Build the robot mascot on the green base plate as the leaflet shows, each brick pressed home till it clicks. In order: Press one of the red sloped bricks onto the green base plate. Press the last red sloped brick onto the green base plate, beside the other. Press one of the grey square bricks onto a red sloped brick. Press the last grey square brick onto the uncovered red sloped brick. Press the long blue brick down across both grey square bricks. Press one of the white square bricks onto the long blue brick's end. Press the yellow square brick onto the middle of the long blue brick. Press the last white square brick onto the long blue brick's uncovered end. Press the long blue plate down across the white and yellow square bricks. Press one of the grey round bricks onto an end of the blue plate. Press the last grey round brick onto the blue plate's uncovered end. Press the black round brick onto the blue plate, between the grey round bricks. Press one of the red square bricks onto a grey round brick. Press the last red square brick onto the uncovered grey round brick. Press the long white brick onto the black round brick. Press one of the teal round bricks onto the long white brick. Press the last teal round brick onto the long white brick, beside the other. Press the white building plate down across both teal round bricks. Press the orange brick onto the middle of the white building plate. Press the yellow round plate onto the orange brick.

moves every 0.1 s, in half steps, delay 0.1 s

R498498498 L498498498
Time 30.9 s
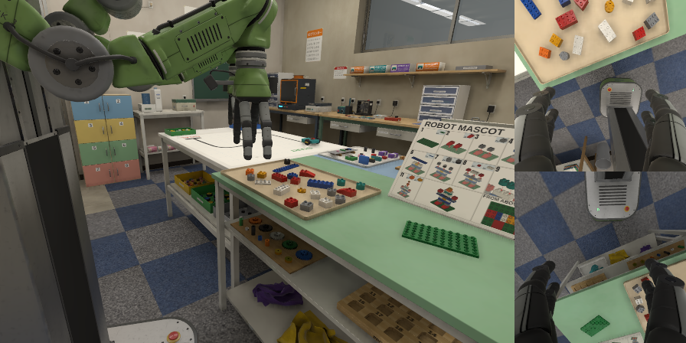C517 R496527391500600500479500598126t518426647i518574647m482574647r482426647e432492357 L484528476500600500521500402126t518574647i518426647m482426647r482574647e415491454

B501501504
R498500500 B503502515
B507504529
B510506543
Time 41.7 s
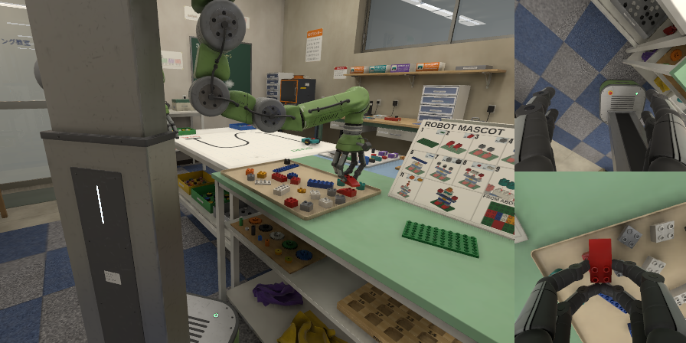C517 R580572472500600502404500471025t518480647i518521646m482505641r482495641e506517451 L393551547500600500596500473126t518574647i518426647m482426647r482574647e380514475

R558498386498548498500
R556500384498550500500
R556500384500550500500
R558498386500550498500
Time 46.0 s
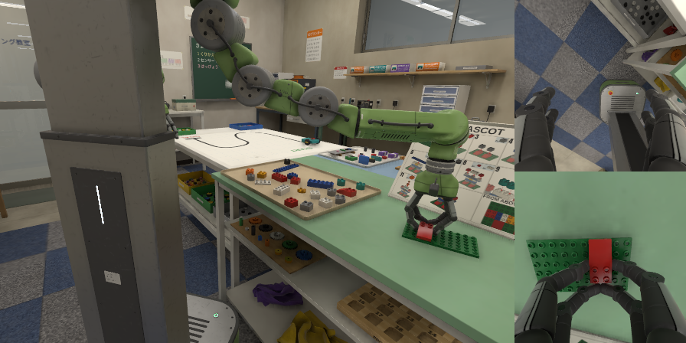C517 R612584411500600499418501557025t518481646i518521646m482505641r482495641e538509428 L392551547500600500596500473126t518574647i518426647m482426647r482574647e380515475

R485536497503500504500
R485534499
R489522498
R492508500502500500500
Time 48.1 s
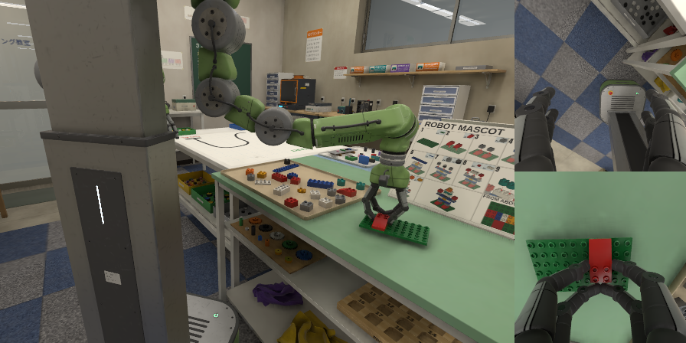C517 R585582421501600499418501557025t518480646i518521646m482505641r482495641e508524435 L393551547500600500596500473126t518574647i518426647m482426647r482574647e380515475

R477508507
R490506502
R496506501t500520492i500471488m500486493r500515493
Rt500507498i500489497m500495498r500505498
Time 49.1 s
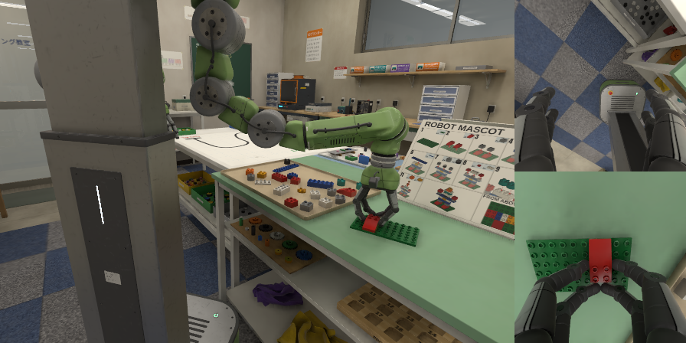C517 R582584422500600500418500557031t518477647i518524647m482508642r482492642e506525436 L393551547500600500596500473126t518574647i518426647m482426647r482574647e380515475

Rt500495500i500506500m500517504r500483504
Ri500502500m500513503r500487503
Ri500498501m500508502r500492502
Ri500498500
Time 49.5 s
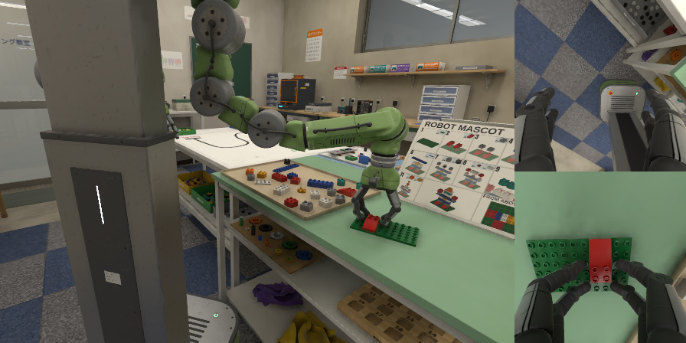C517 R582584422500600500418500557044t518471647i518531646m482525645r482476646e506525436 L393551547500600500596500473126t518574647i518426647m482426647r482574647e380515475

hold
hold
R498480502r500499500
R498460509500504500500
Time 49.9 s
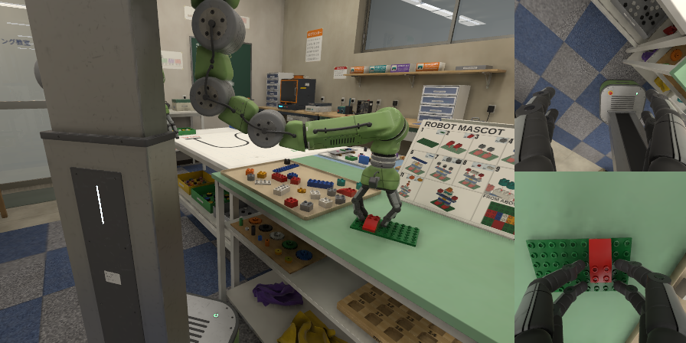C517 R582583422500600500418500557042t518471647i518529646m482528646r482472647e506525436 L393551547500600500596500473126t518574647i518426647m482426647r482574647e380515475

R499456523500522500500
R498466541500546500500
R500476561500568500500
R501484573502582502500
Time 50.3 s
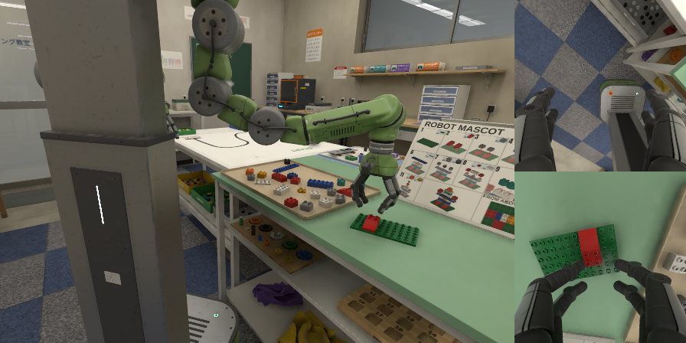C517 R582575428500600499433501574042t518471647i518529646m482528646r482471647e506523437 L393551547500600500596500473126t518574647i518426647m482426647r482574647e380515475

R502488579502588500500
R502492581500590500500
R502492581500592500500
R502492581502592500500
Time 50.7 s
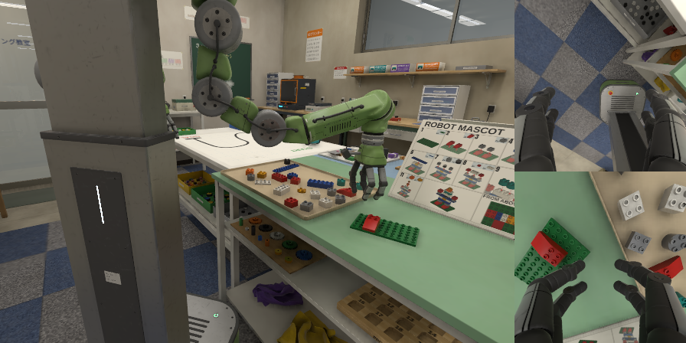C517 R583573445500600499491501600042t518471647i518529646m482528646r482471647e507526442 L393551547500600500596500473126t518574647i518426647m482426647r482574647e380515475

R501494582502590500500
R500494580502590500500
R501492575502584500500
R502492567502574500500
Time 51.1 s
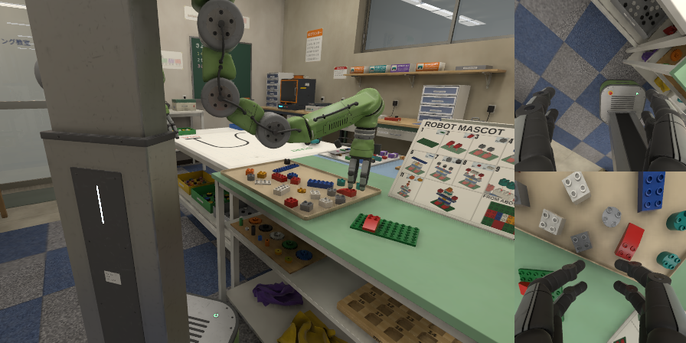C517 R583572464500600499560501580042t518471647i518529646m482528646r482471647e510528449 L393551547500600500596500473126t518574647i518426647m482426647r482574647e380515475

R499494553502554500500
R497496537502534500500
R498496519502516500500
hold
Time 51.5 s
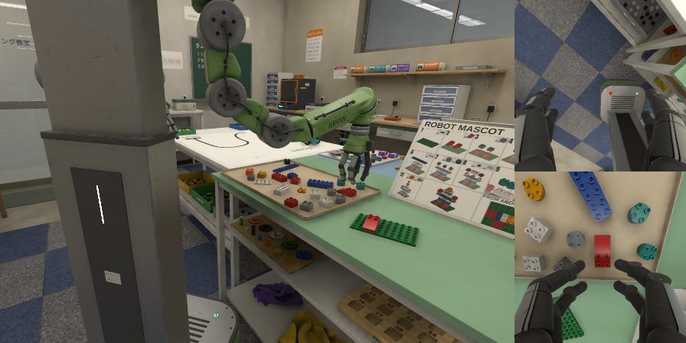C517 R583572473500600500580501561042t518471647i518529646m482528646r482471647e512529452 L393551547500600500596500473126t518574647i518426647m482426647r482574647e380515475

hold
hold
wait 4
R502522498
R504544499500498498500
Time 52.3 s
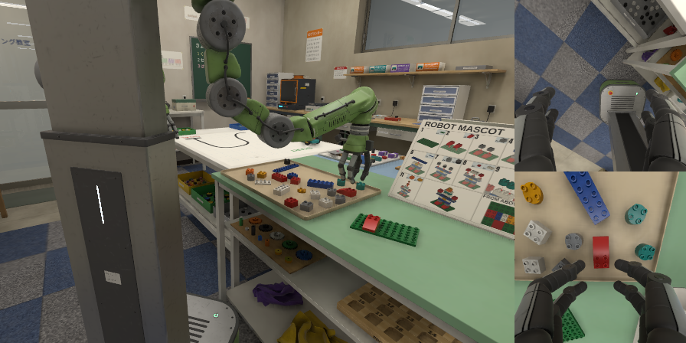C517 R583572473500600500580500560042t518471647i518529646m482528646r482471647e512529452 L393551547500600500596500473126t518574647i518426647m482426647r482574647e380515475

R502550500
R498542500t500503500i500497500m500498500r500503500
R498530498t500505500i500492500m500495500r500505500
R498518498t500505500i500495500r500505500
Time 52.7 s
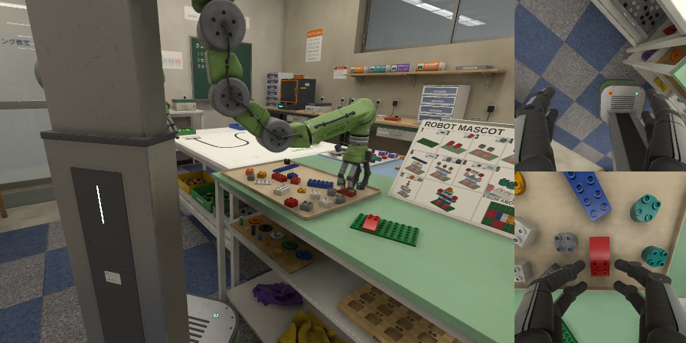C517 R584582473500600500579500561039t518473647i518527646m482527646r482472647e511533452 L393551547500600500596500473126t518574647i518426647m482426647r482574647e380515475

R498508498t500505500i500495500m500495500r500505500
R498502498t500505500i500496500m500495500r500505500
Rt500502500i500496500r500505500
Rt500509497i500488496m500489496r500512496
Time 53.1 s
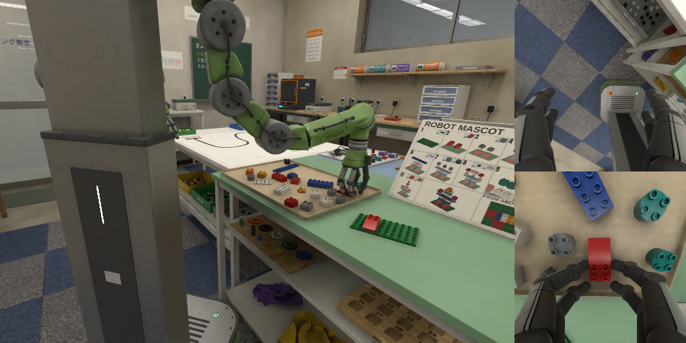C517 R584584473500600500579500561029t518477647i518523647m482522646r482478647e510533452 L393551547500600500596500473126t518574647i518426647m482426647r482574647e380515475

Rt500517493i500476490m500479491r500522491
Rt500518492i500473488m500478490r500522490
R498496500t500519492i500473488
R498480500t500522490i500467484m500485492r500514492
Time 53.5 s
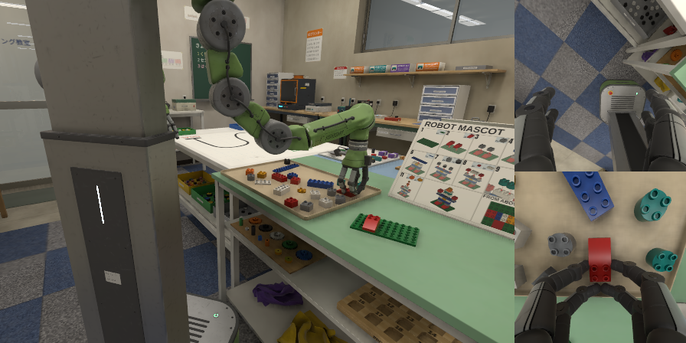C517 R584584473500600500579500561026t518479646i518521646m482506641r482495641e510533452 L393551547500600500596500473126t518574647i518426647m482426647r482574647e380515475

R500460498500498500500t500523490i500466483m500485492r500515491
R500442492500482500500t500525489i500464482m500482491r500518490
R501436477500464500500
R507456443500438500500
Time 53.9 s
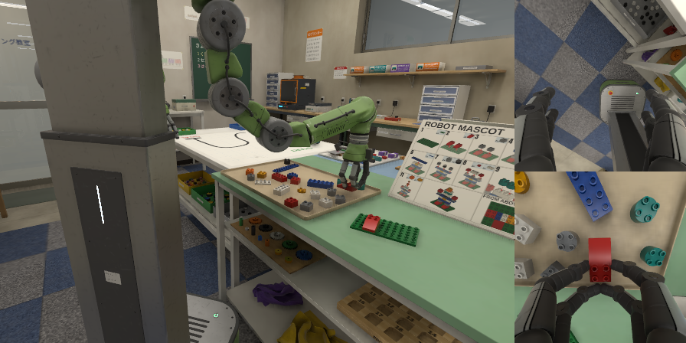C517 R584577473501600500576500565025t518480646i518521646m482505640r482495640e511531452 L393551547500600500596500473126t518574647i518426647m482426647r482574647e380515475

R514480409498416502500
R518496390498406502500
R520496388500404500500
R519500386500402500500
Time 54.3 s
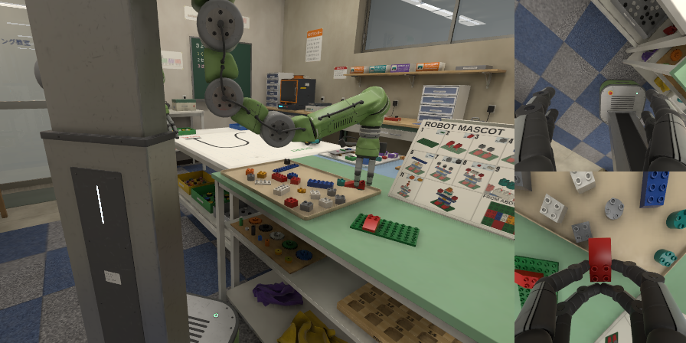C517 R587571456500600500531500595025t518480646i518521646m482505641r482495641e513527447 L393551547500600500596500473126t518574647i518426647m482426647r482574647e380515475

R519500386498400498500
R518502388498402498500
R517506392498406498500
R515506405498418498500
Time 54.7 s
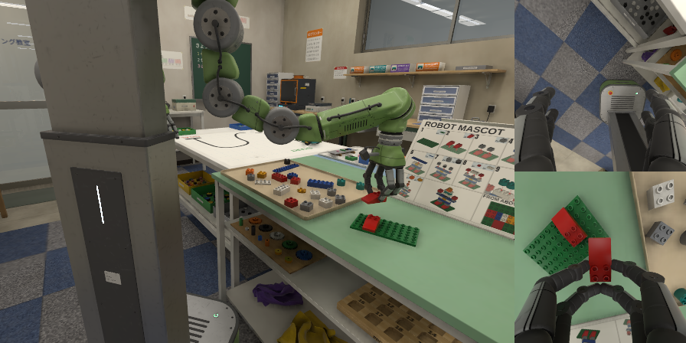C517 R592572433500600500461500592025t518480646i518521646m482505641r482495641e516523438 L393551547500600500596500473126t518574647i518426647m482426647r482574647e380515475

R510508420498430500500
R508506439498450500500
R505504456500470498500
R501500477500486498500
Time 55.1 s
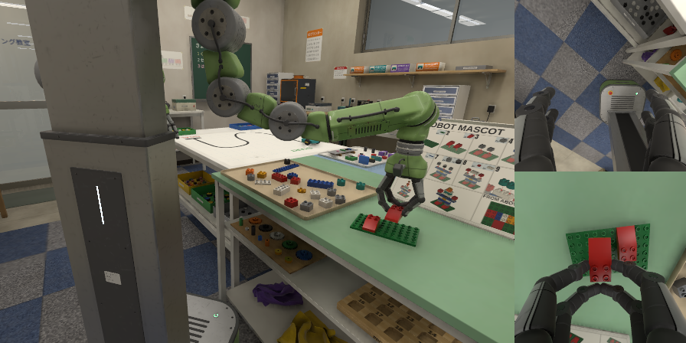C517 R595574414499600500420499560025t518480646i518521646m482505641r482495641e520519431 L393551547500600500596500473126t518574647i518426647m482426647r482574647e380515475

hold
hold
R498500500
R498502500
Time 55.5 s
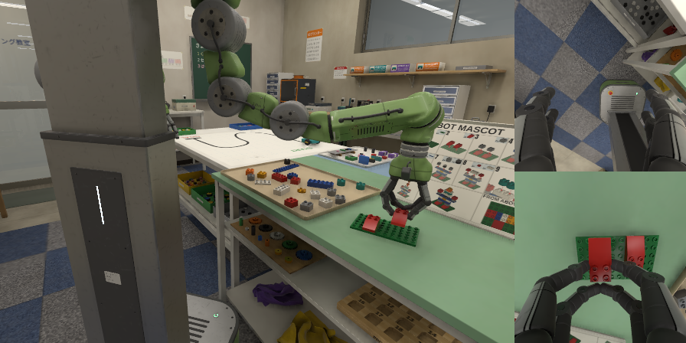C517 R595574412500600500418500557025t518480646i518521646m482505641r482495641e520519431 L393551547500600500596500473126t518574647i518426647m482426647r482574647e380515475

R498520500500502500500
R498538502500504500500
R498538502
R500526500
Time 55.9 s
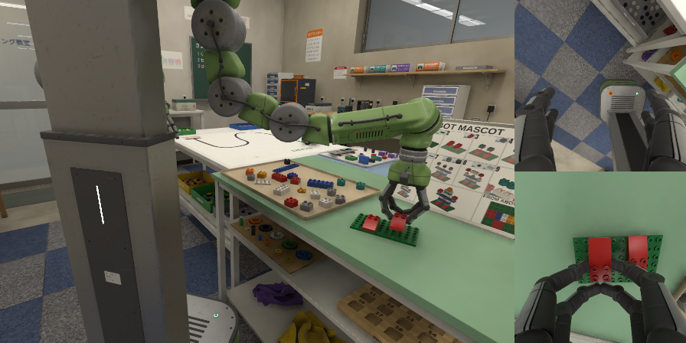C517 R595580413500600500419500558025t518480646i518521646m482505641r482495641e520521431 L393551547500600500596500473126t518574647i518426647m482426647r482574647e380515475

R500514500
R500506500
R498502502
R496502503
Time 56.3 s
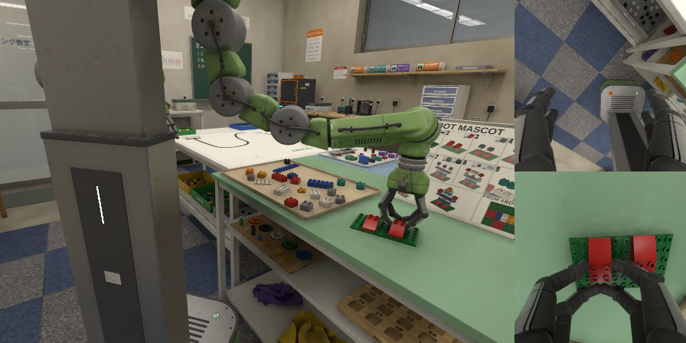C517 R595583413500600500419500558025t518480646i518521646m482505641r482495641e520522431 L393551547500600500596500473126t518574647i518426647m482426647r482574647e380515475

R494502501
R491502498
R493502495
R497502495
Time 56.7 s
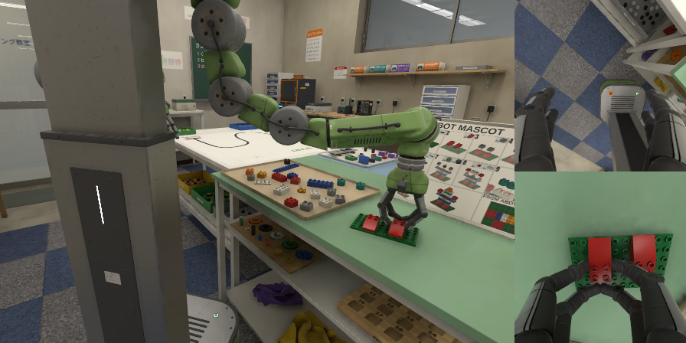C517 R595583413500600500419500558025t518480646i518521646m482505641r482495641e520522431 L393551547500600500596500473126t518574647i518426647m482426647r482574647e380515475

R503500495
R504502497
R502502502
R499502504
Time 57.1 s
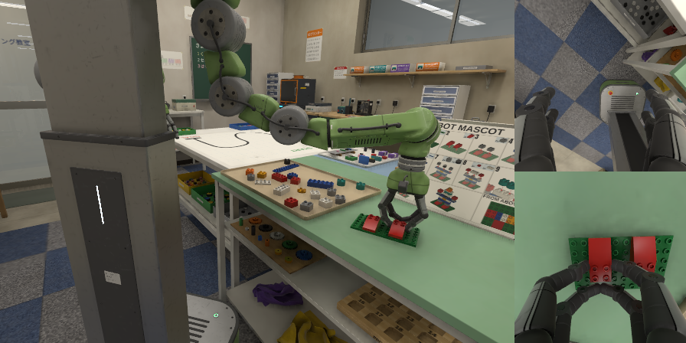C517 R595583413500600500419500558025t518480646i518521646m482505641r482495641e521522431 L393551547500600500596500473126t518574647i518426647m482426647r482574647e380515475

R496506503
R494512499
R491520498
R489528498500500502500
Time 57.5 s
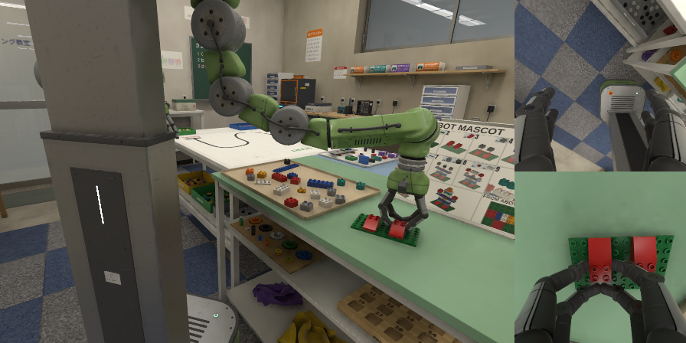C517 R595583413500600499419501558025t518480646i518521646m482505641r482495641e520522431 L393551547500600500596500473126t518574647i518426647m482426647r482574647e380515475

R487534497
R485538495503500504500
hold
R487532497t500520492i500473489m500487493r500514493
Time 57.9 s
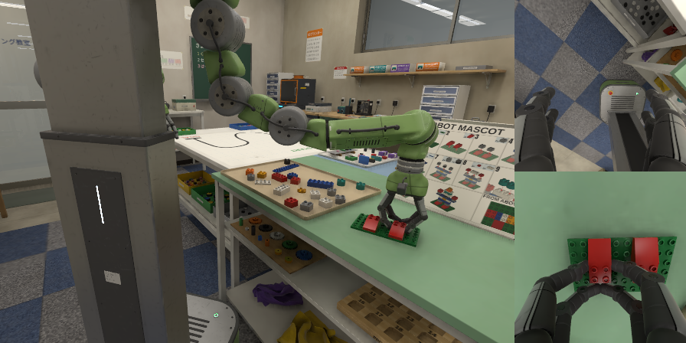C517 R595584413501600499418501558025t518480646i518520645m482505641r482495641e520522431 L392551547500600500596500473126t518574647i518426647m482426647r482574647e380515475

R491522498t500507498i500490498m500495498r500505498
R496508499502500502500t500500501i500500501m500501500r500499500
R498500500t500499500i500501501m500501500
R500496500t500499500i500501500m500501500r500499500
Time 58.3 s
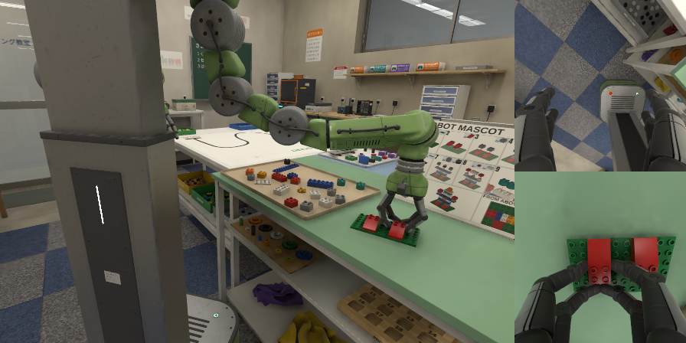C517 R595584413500600499418501558027t518478646i518521645m482506641r482493642e520522431 L392551547500600500596500473126t518574647i518426647m482426647r482574647e380515475

R498496500t500498500i500502500m500502500r500498500
R498496500t500495500i500505500m500508501r500492501
R498496500t500492500i500508500m500516503r500484503
Rt500494500i500505500m500517504r500484504
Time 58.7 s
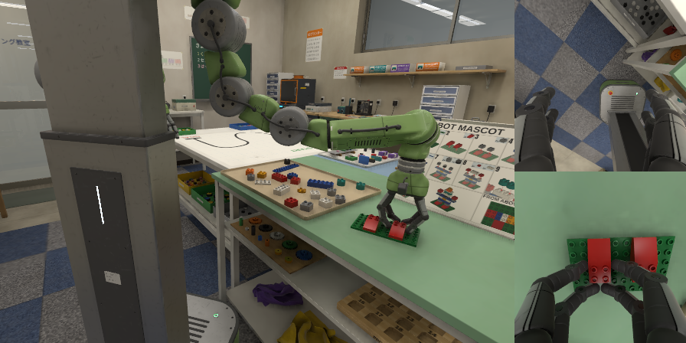C517 R595584413500600499418500558033t518475646i518524646m482509642r482490642e520522431 L393551547500600500596500473126t518574647i518426647m482426647r482574647e380515475

Rt500499500m500513503r500487503
Rm500508502
R496488501r500496501
R493468504i500500501
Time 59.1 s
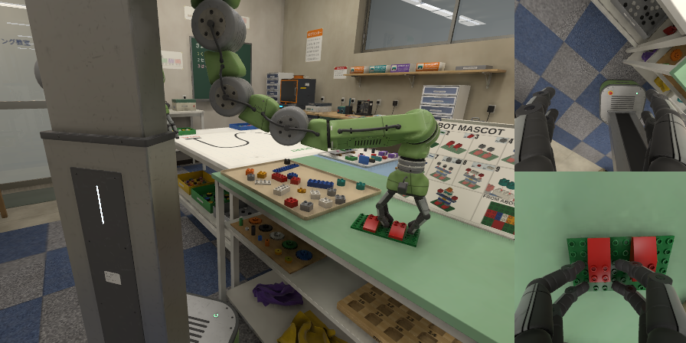C517 R595584413500600500418500558043t518471646i518529646m482526646r482474646e520522431 L393551547500600500596500473126t518574647i518426647m482426647r482574647e380515475

R476456513500514498500r500498501
R448458527500540500500
R419470543500562500500m500501500
R400480557500578500500
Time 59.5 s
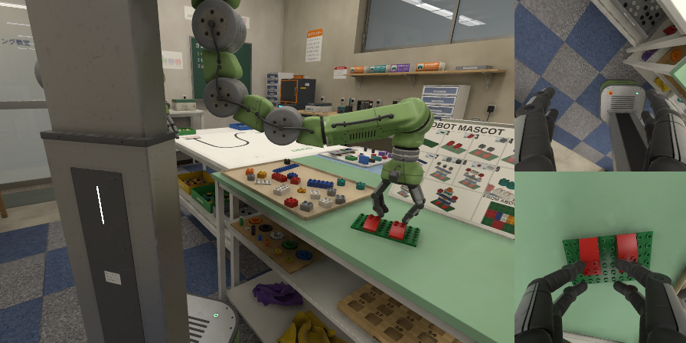C517 R590577416501600499426501568042t518471646i518529647m482528646r482471647e515523433 L393551547500600500596500473126t518574647i518426647m482426647r482574647e380515475

R387490566502586502500
R385494567502590502500
R388494562503588504500
R396494558503582504500
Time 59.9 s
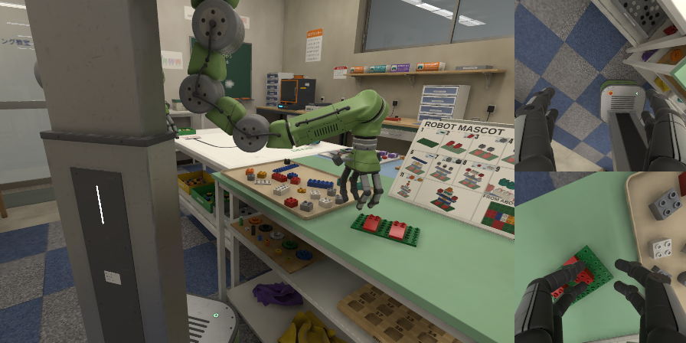C517 R568573429502600499477501597042t518471646i518529647m482529646r482471647e493530439 L393551547500600500596500473126t518574647i518426647m482426647r482574647e380515475

R409496552503572504500
R421498545501562504500
R438498535500546502500e441496502
R452500526502530502500e455492499
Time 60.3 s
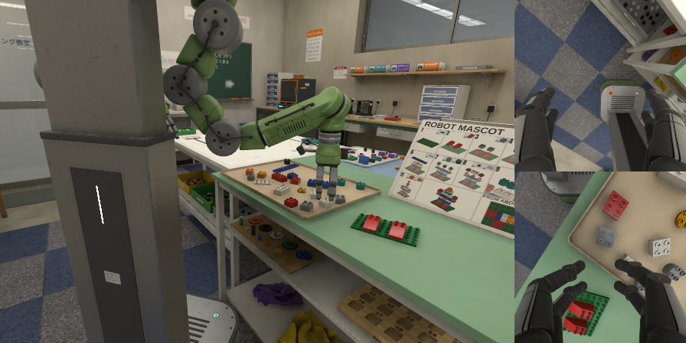C517 R549572439501600499530500596042t518471646i518529647m482529646r482471647e475533442 L393551547500600500596500473126t518574647i518426647m482426647r482574647e380515475

R471500516502516502500e473494499
R485502507e490498500
R496500501500502502500e500498500
Re502500500
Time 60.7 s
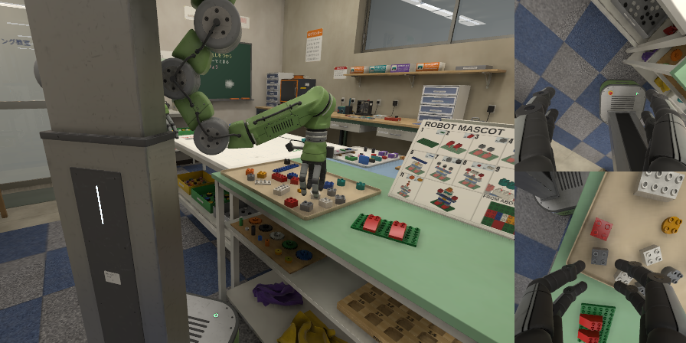C517 R542572443501600499543500590042t518471646i518529647m482529646r482471647e468532442 L392551547500600500596500473126t518574647i518426647m482426647r482574647e380514475

hold
R500500498
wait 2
R500500500
hold
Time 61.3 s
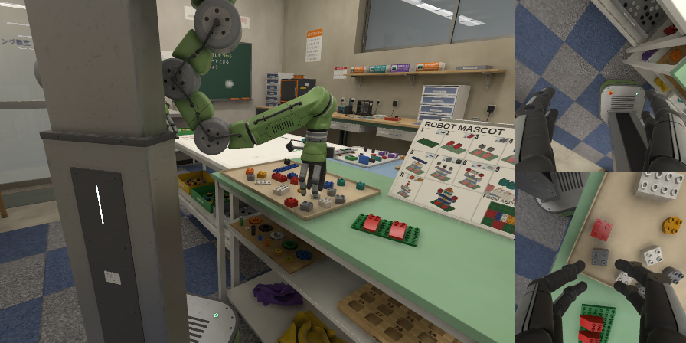C517 R542572443500600500543500590042t518471646i518529647m482529646r482471647e468532442 L393551547500600500596500473126t518574647i518426647m482426647r482574647e380515475

hold
R500500498
hold
R500502498500502498500
R499514496493514487500
R500526492487526476500
R501524494490520480500
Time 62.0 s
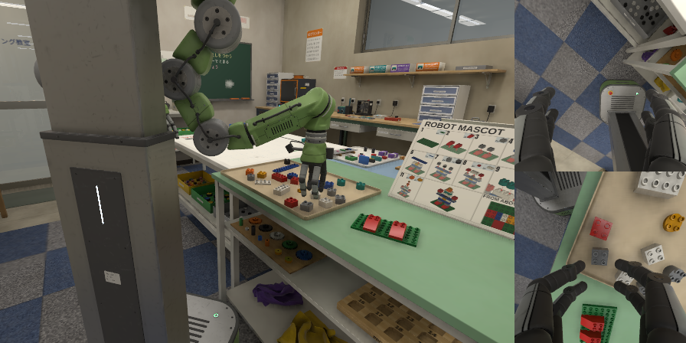C517 R542573443503600498547500588042t518471646i518529647m482529646r482471647e466534442 L393551547500600500596500473126t518574647i518426647m482426647r482574647e380514475

R500520498
R498526500
R500534500t501502501i500497500m500498501r500503500
R500530500t501507501i500494500m500493501r500505500
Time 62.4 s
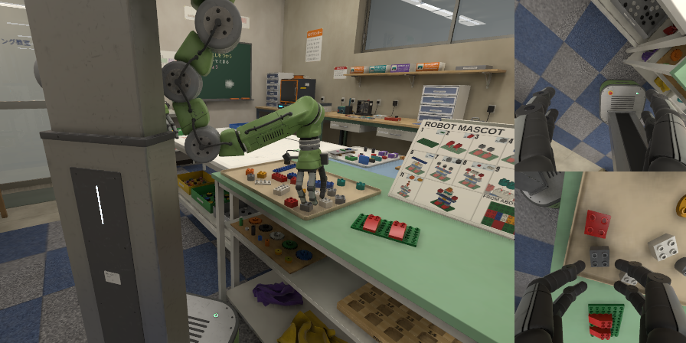C517 R542580442512599492555500584042t518471646i518529647m482529646r482471647e461538441 L393551547500600500596500473126t518574647i518426647m482426647r482574647e380515475

R500520498m500490500r500505500
R498510498t500506500i500494500m500494500r500505500
R500504498t500504500i500494500m500496500r500505500
Rt500505498i500494498m500495498r500505498
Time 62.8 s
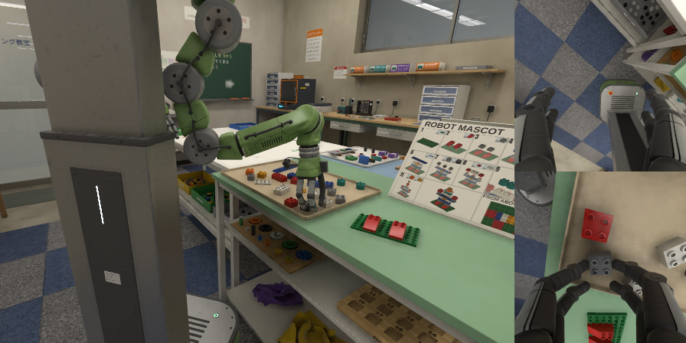C517 R542584442512599492555500584030t519478647i518524647m482521647r482476647e460539441 L393551547500600500596500473126t518574647i518426647m482426647r482574647e380515475

Rt500511496i500486495m500486495r500513495
Rt500515494i500479492m500481492r500518493
Rt500513495i500482493m500487495r500512495
R498498500t500515495i500478492m500491497r500509497
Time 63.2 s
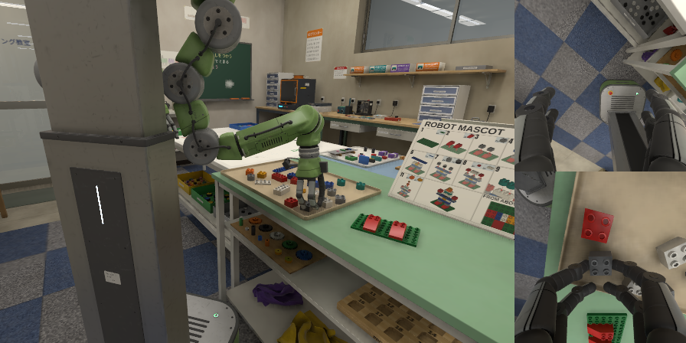C517 R542584442512599492555500584026t519480646i518522646m482509642r482489643e460539441 L393551547500600500596500473126t518574647i518426647m482426647r482574647e380515475

R498484500t500523491i500468486m500485493r500515493
R502468498t500525489i500465483m500482490r500518491
R512450491t500526488i500463482m500481489r500520490
R529442482500502500500
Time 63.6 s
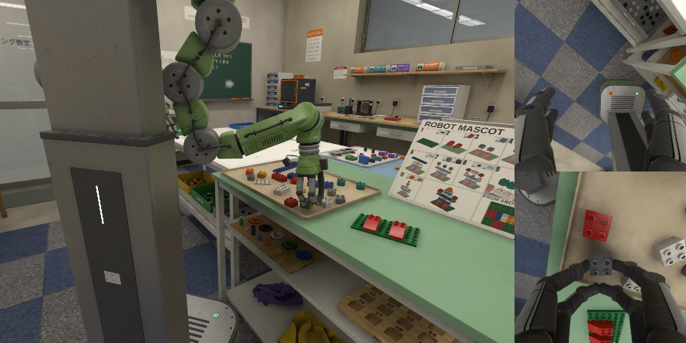C517 R542581442512599493555500584025t519481646i518522646m482504641r482493641e461538441 L393551547500600500596500473126t518574647i518426647m482426647r482574647e380515475

R558452466
R584468450500502500500
R598482441500502500500
R600492439500504500500
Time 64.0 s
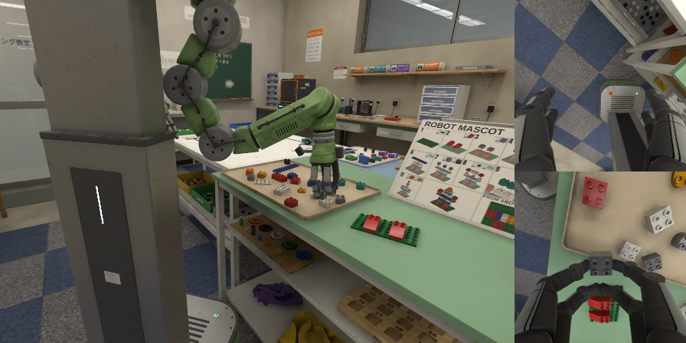C517 R556571434512599493556499583025t519481646i518522646m482504641r482494642e480535441 L392551547500600500596500473126t518574647i518426647m482426647r482574647e380515475

R595496444
R585494448498502498500
R571494457
R558496464500502498500
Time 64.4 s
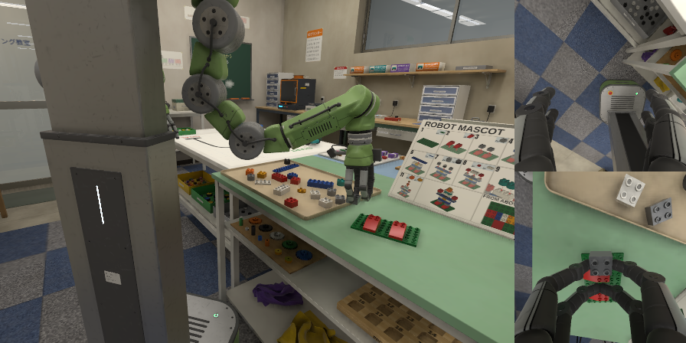C517 R576570423511599492557500582025t519481646i518522646m482504641r482494642e499533438 L393551547500600500596500473126t518574647i518426647m482426647r482574647e380514475

R543498473
R531498481
R514498491
hold
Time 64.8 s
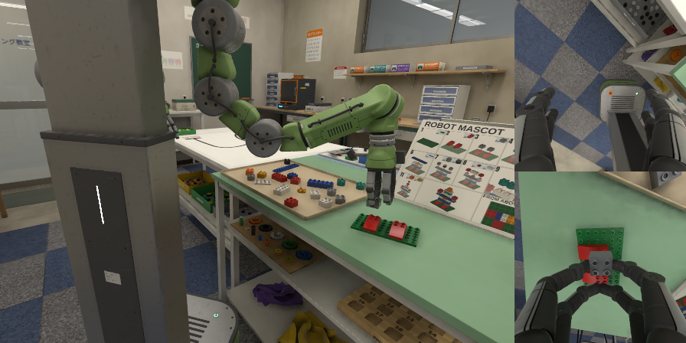C517 R584570418511599492558500582025t519481646i518522646m482504641r482494642e505531436 L393551547500600500596500473126t518574647i518426647m482426647r482574647e380515475

hold
hold
hold
hold
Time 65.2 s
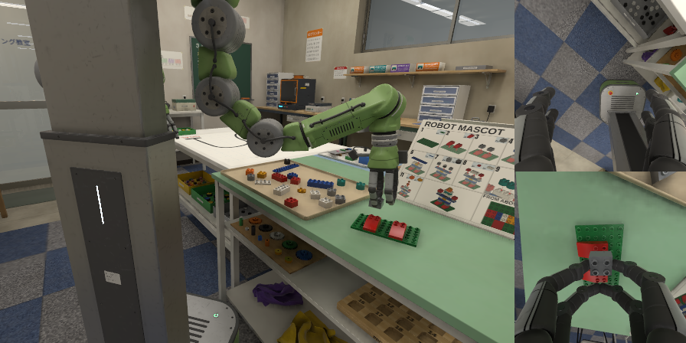C517 R585569418511599492558500582025t519481646i518522646m482504641r482494642e505531436 L393551547500600500596500473126t518574647i518426647m482426647r482574647e380515475

R498498500
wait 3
R498518498
R497536496
R497538496
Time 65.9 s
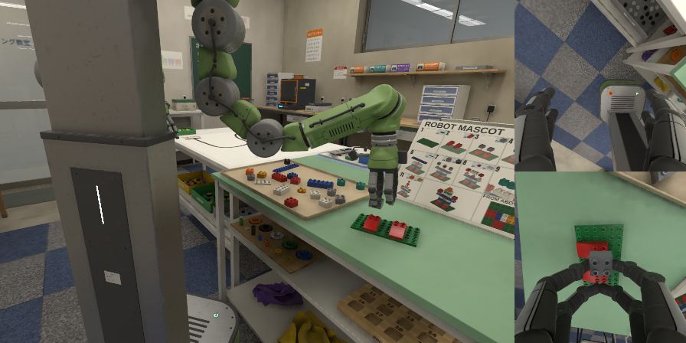C517 R584572418511599492558500582025t519481646i518522646m482504641r482494642e505533436 L393551547500600500596500473126t518574647i518426647m482426647r482574647e380515475

R500526498
R500516500
R500506500
R496502501
